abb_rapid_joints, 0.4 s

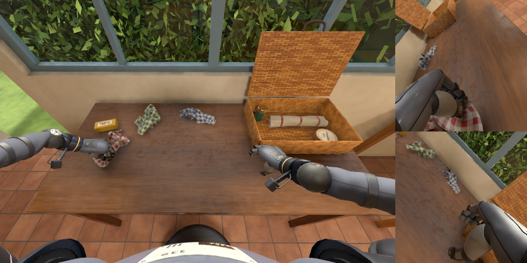R joints 39 80 -79 137 8 -44 70, 393 -237 173, 16 5 -99, 93 33 17, 60, tips 15 9 124, 21 84 125, 4 85 125, -12 85 121, -27 87 109. L joints 67 71 -104 76 140 -49 -99, 456 417 87, 0 -2 -100, -30 95 -2, 0, tips 13 -40 125, 20 -51 126, 4 -49 126, -13 -47 122, -28 -49 109. Torso joints 816. Base. Head 0 52. Camera 125 0 720, 62 0 -79, 0 -100 0
T_ROB_R: MoveAbsJ [39.3,79.7,-78.8,137.4,8.0,-44.1,69.7], vmax, fine, tool0;
T_ROB_R: g_MoveTo 59.9;
T_ROB_R: Set_thumb [15.1,9.5,124.5];
T_ROB_R: Set_index [20.8,84.0,125.2];
T_ROB_R: Set_middle [3.9,84.7,125.4];
T_ROB_R: Set_ring [-12.3,85.4,121.2];
T_ROB_R: Set_little [-27.5,86.6,109.3];
T_ROB_L: MoveAbsJ [67.5,70.5,-104.1,75.7,140.2,-48.7,-98.6], vmax, fine, tool0;
T_ROB_L: g_MoveTo 0.0;
T_ROB_L: Set_thumb [13.2,-39.8,124.9];
T_ROB_L: Set_index [19.6,-50.7,125.6];
T_ROB_L: Set_middle [3.9,-48.9,126.3];
T_ROB_L: Set_ring [-12.7,-47.1,121.5];
T_ROB_L: Set_little [-28.0,-48.8,109.4];
Set_torso [815.9];
Set_base [0.0,0.0,0.0];
Set_head [0.1,52.0];

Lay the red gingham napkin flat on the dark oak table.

T_ROB_R: MoveAbsJ [39.0,79.4,-78.9,136.9,7.4,-43.9,70.0], vmax, fine, tool0;
T_ROB_R: g_MoveTo 60.2;
T_ROB_R: Set_thumb [15.2,9.2,124.5];
T_ROB_R: Set_index [21.6,84.4,125.2];
T_ROB_R: Set_middle [3.9,84.6,125.4];
T_ROB_R: Set_ring [-12.4,86.0,121.2];
T_ROB_R: Set_little [-27.3,87.2,109.4];
T_ROB_L: MoveAbsJ [70.9,73.4,-102.4,79.3,137.8,-51.6,-94.4], vmax, fine, tool0;
T_ROB_L: Set_thumb [17.1,-59.5,117.4];
T_ROB_L: Set_index [19.4,-39.1,120.8];
T_ROB_L: Set_middle [4.6,-42.4,123.1];
T_ROB_L: Set_ring [-12.6,-46.9,121.7];
T_ROB_L: Set_little [-27.5,-49.7,109.4];
Set_torso [819.5];
